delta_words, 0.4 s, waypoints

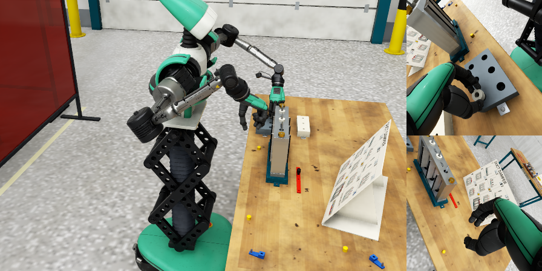R 163 659 1258, -2 100 -1, 91 2 42, 29, tips 16 25 124, 24 69 125, 7 69 125, -10 40 66, -21 39 59. L 355 951 1951, -1 100 0, 16 0 99, 19, tips 15 -28 124, 24 -62 125, 6 -62 125, -10 -43 56, -22 -41 51. Base. Camera 1012, 0 49 87, 100 0 0

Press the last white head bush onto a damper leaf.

R right 0 open 1t500500500i500500500m500500500r500500499l500500500 L left 5 up 131 near 76 ccw 17 close 14t502489497i499507498m500505498r500500500l501501501 B500500500
